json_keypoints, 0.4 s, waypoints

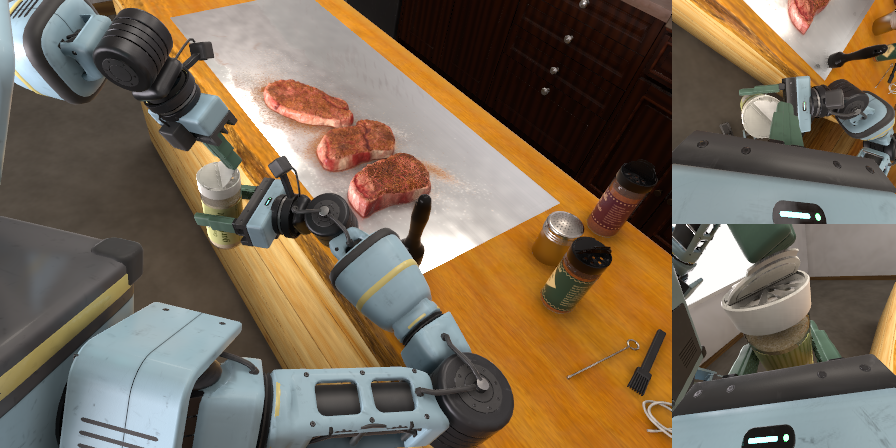R 413 -142 143, 9 97 -21, 100 -10 0, 61. L 420 -178 244, 22 -40 -89, -38 -88 30, 0. Camera -96 -426 743, 65 10 -75, 23 -97 7
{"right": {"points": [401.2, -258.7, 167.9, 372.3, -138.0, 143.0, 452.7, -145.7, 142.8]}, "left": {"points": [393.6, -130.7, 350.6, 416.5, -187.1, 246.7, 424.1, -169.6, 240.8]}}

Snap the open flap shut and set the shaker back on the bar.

{"right": {"points": [400.9, -258.8, 168.3, 376.9, -138.6, 143.3, 447.4, -145.4, 143.1]}, "left": {"points": [395.8, -135.8, 331.9, 418.8, -192.4, 228.2, 426.4, -174.8, 222.2]}}
